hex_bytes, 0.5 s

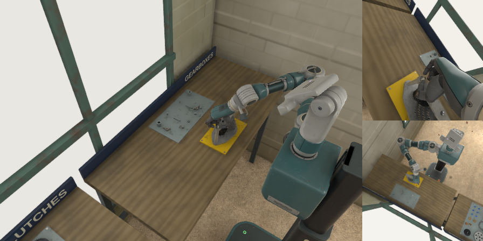R 170 978 867, 0 100 0, -100 0 8, 15, tips 17 25 107, 17 68 108, 6 43 74, -10 40 64, -22 40 58. Base. Camera 1091, 0 73 68, 100 0 0

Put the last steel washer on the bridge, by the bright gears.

7689556A0803803572D748008008008008008008008008008017FD80E7FD7F980F800800800
